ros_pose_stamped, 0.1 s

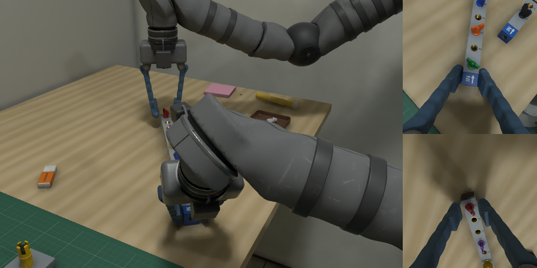R 638 -325 844, 0 0 -100, -100 7 0, 29. L 624 24 820, 2 -59 -81, -100 -4 0, 24. Camera 686 507 1207, -14 -88 -46, -99 15 1
right_pose: {position: {x: 0.6380, y: -0.3250, z: 0.8441}, orientation: {x: 0.683, y: -0.730, z: -0.001, w: 0.001}}
right_gripper: {position: 0.0290}
left_pose: {position: {x: 0.6240, y: 0.0242, z: 0.8199}, orientation: {x: 0.685, y: -0.660, z: 0.222, w: 0.214}}
left_gripper: {position: 0.0241}

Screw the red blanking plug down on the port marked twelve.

right_pose: {position: {x: 0.6377, y: -0.3255, z: 0.8443}, orientation: {x: 0.685, y: -0.729, z: 0.000, w: 0.001}}
right_gripper: {position: 0.0000}
left_pose: {position: {x: 0.6240, y: 0.0242, z: 0.8202}, orientation: {x: 0.685, y: -0.661, z: 0.222, w: 0.214}}
left_gripper: {position: 0.0000}
